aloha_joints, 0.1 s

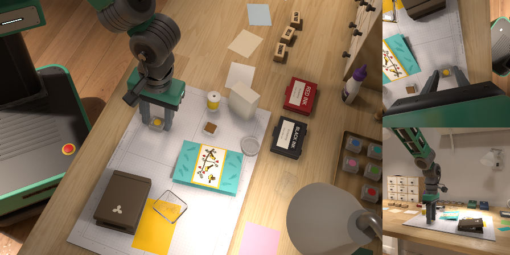R joints -38 41 18 74 0 47 83, 495 339 25, 0 0 -100, -71 -71 0, 44. Torso joints 508. Camera 1003 141 842, -47 27 -84, 42 90 5
[-0.660, 0.717, 0.320, 1.285, -0.004, 0.823, 1.446, 0.40, 0.508]

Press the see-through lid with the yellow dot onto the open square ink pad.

[-0.661, 0.721, 0.322, 1.284, -0.004, 0.815, 1.446, 0.40, 0.508]
